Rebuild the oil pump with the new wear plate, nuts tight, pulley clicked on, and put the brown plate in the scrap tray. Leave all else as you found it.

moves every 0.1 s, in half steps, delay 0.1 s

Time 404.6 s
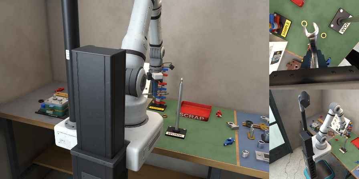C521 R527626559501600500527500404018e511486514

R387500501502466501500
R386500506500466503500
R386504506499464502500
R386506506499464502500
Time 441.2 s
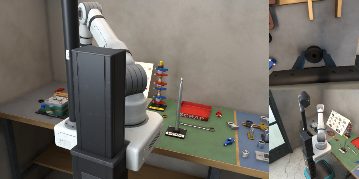C521 R433668565500600500465500406047e449520540

R498462499
R498442499500500500500
R497434500
R489434505
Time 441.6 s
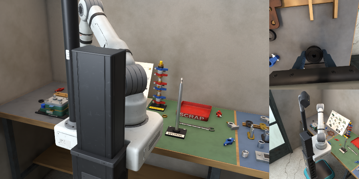C521 R433661565500600500465500406047e451515537

R474440509
R454450514
R436460521
R422464528
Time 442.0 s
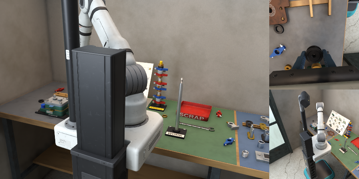C521 R428648567500600500465500406047e453507530

R412464531
R408462531
R408462531
R411460530
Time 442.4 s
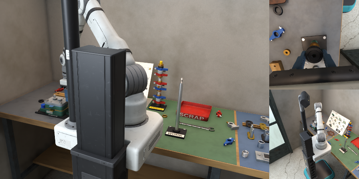C521 R411641573501600500465500406047e447509528

R416464529
R428470526
R445480520499498502500
R461498514
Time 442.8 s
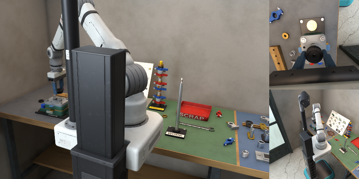C521 R393634579501600500465500406047e441513528

R477514508
R489516505
hold
hold
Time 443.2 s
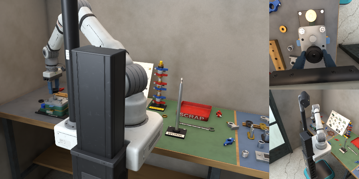C521 R388635581500600499466500406047e438518529

hold
R500510500
R502520501
R502526501
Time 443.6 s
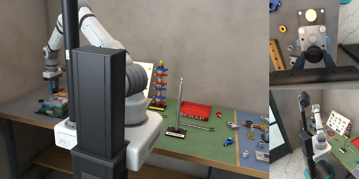C521 R388636581500600500466500406047e438518529

R500522503
R500522500
R500522500
R500520500
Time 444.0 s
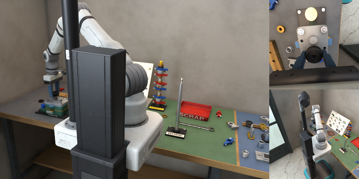C521 R388641582500600500466500406047e437521531

R500516500
R500516500
R500520500
R500526500500502500500
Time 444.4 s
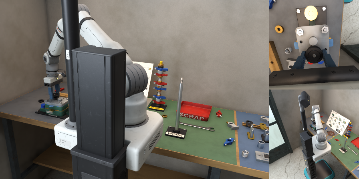C521 R388643582500600500466500406047e436523531

R500532500
hold
hold
hold
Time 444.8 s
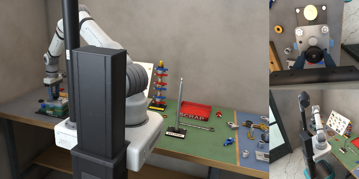C521 R388644582500600501465500406048e436523532

hold
R501518498
R501508498
R501500498
R501492498
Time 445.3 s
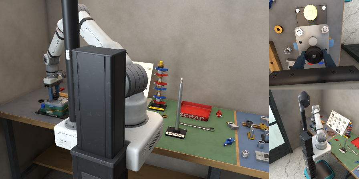C521 R388644582500600500465500406047e436523531

R503490500
hold
hold
R500494500500500500540
R500492500500500500540
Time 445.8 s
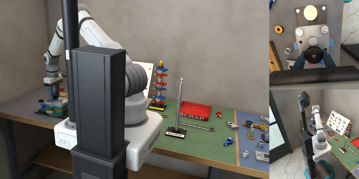C521 R388644582500600500465500406047e436522531

R500490500500500500540
R501490498498500499540
R501482498498500499540
R503466500500500500540
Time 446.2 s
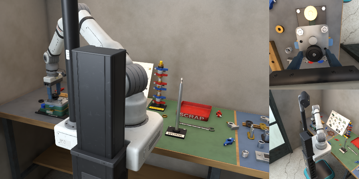C521 R388642582500600500465500406070e437521531

R506456499
R513460499
R528478502
R547496503
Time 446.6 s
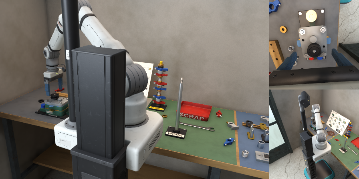C521 R389634582499600500465500406106e439516529

R571510503
R593516504
R604516505
R609516505
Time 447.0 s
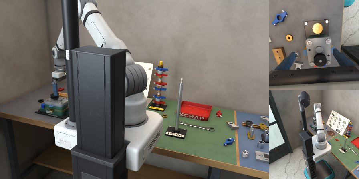C521 R402635582499600500465500406110e446512530

R609518505
R611518505
R611518505
R610518504501500498500
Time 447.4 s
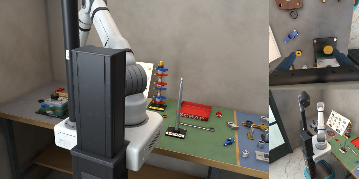C521 R425639583499600500465500406110e457507533

R609518505
R609516505
R609518505
R606518506
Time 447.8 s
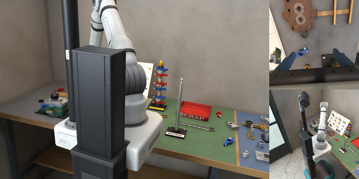C521 R448643584499600500465500406110e468505537

R593516504
R574514503
R548522502
R529530501
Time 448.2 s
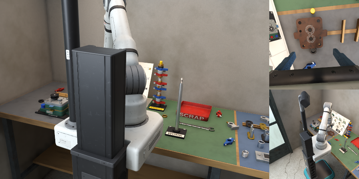C521 R467646585499600500465500406110e478505540

R512522501
hold
hold
hold
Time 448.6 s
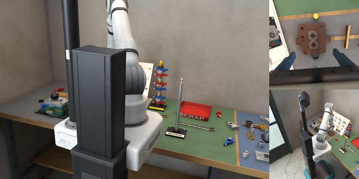C521 R470650585499600500465500406110e480508543

R500500500
hold
R500510500
R502528501
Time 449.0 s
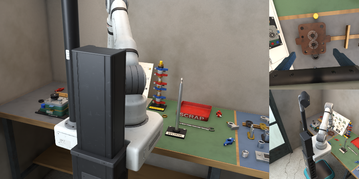C521 R470650585500600500465500406110e480508543

R500544503
R500552503
R500550503
R500542503
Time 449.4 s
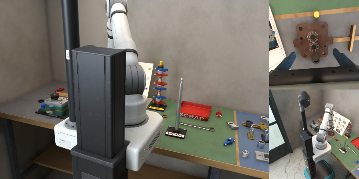C521 R471658585500600500465500406110e479513548

R500528500
hold
hold
R500498500
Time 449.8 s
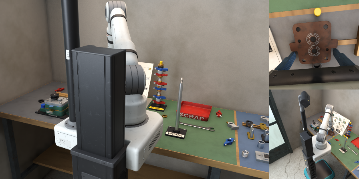C521 R471664585500600500465500406110e478518551

hold
R500500500500500500460
R500500500500500500460
R500500500500500500460
R500500500500500500460
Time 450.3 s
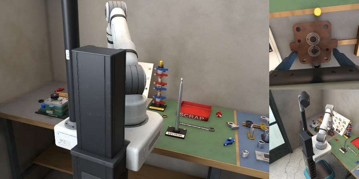C521 R471664585500600500465500406108e478518551

R500498500500500500460
R500498500500500500490
R500488500500500500490
R500470500500500500490
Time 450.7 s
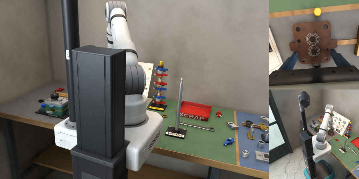C521 R471664585500600500465500406095e478518551

R507452497
R516442491
R533438484500500497500
R553432476
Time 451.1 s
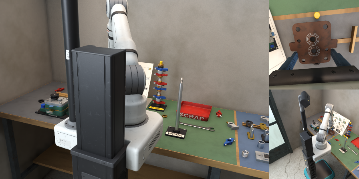C521 R472656585499600500465500406095e480512547

R566426468
R573420466500502500500
R576418465
R576418465
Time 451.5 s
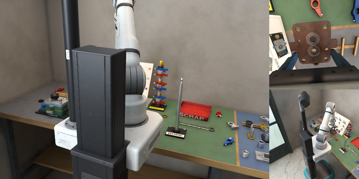C521 R484642579500600500465500406095e489500536

R576418465
R576418465
R577418463498502499500
R578418465
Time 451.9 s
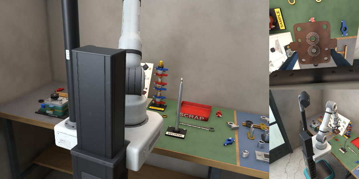C521 R500625572500600500464500407095e498488520

R579418467
R582420474
R587424480501502498500
R593428489
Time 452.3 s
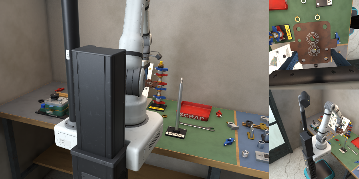C521 R516609565500600500463500407095e503481504

R598436500
R602444511498502499500
R605454524
R607464536
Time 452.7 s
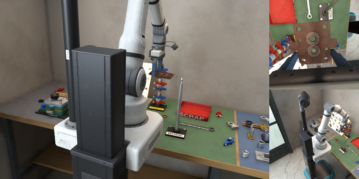C521 R536596564500600500462500407095e507479497

R606474544
R605484552501502498500
R604494558
R600504560
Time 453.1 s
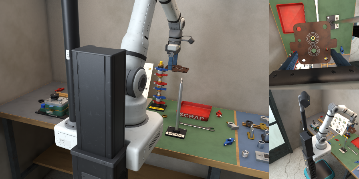C521 R557590572499600500461500408095e516483504

R596518562
R592534560500502497500
R584554554
R571572545501502498500
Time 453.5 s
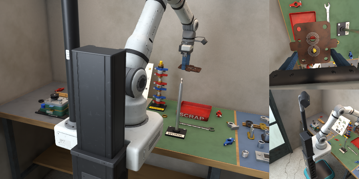C521 R577594585500600500460500408095e529492517

R554590535
R539602525
R523610516
R510612510
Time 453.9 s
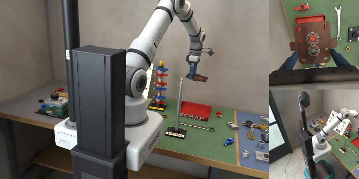C521 R590612592500600500460500409095e540506528

R502612504
R500608500
R500596500
R500574500
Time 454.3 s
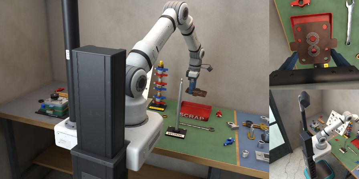C521 R591636593500600500460500408095e546518536

R498544499
R498516499
hold
hold
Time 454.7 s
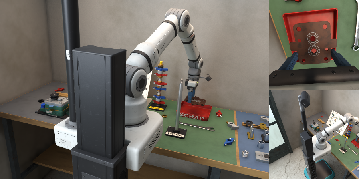C521 R591647593500600500460500409095e549524539

hold
hold
hold
R498494499
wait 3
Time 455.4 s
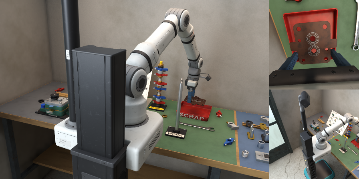C521 R591647593500600500460500409095e549524539

R503516502
R505536503498500499500
R506554502
R502560501
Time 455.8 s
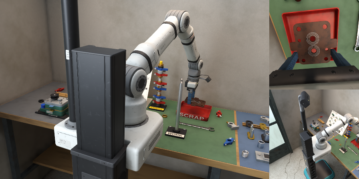C521 R591650594500600500460500408095e550527540

R500558500
R500548500
R501538498
R500528497
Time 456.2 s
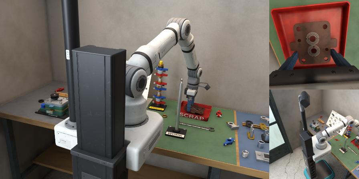C521 R592663594500600500460500408095e552535544

R500514500
hold
hold
hold
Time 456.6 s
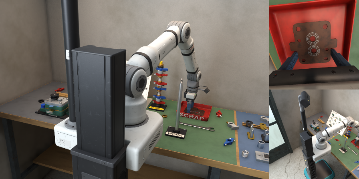C521 R592667594501600499460500409095e553538545

R500500500502500501515
hold
hold
R498500499
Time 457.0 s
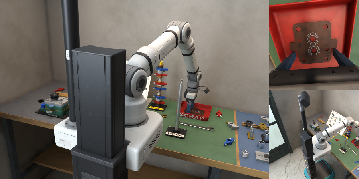C521 R592667594500600500460500409110e553538545

R498496499
R500482500
R500464500
R498448499
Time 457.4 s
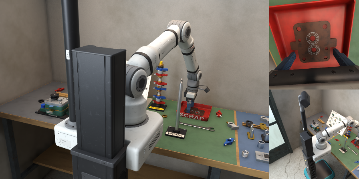C521 R592664594500600500460500409110e553537544

R500438497
R500426497
R496416495
R488414486
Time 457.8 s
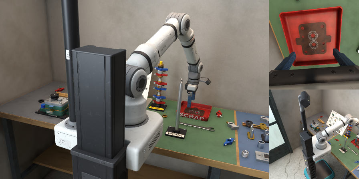C521 R592651594501600500460500409110e550528541

R480422476
R478442472
R481462475
R489480485
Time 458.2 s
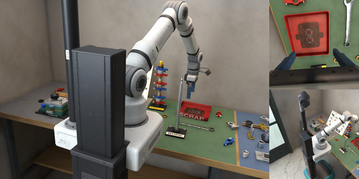C521 R588637589501600500460500409110e545516535

hold
hold
hold
hold
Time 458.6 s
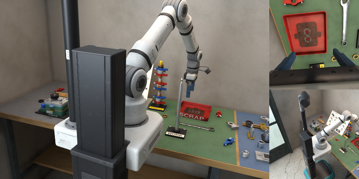C521 R587635588500600500460500409110e544513533

hold
hold
hold
hold
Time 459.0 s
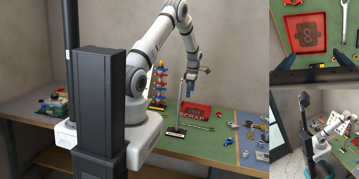C521 R587635588500600500460500409110e544513533

hold
hold
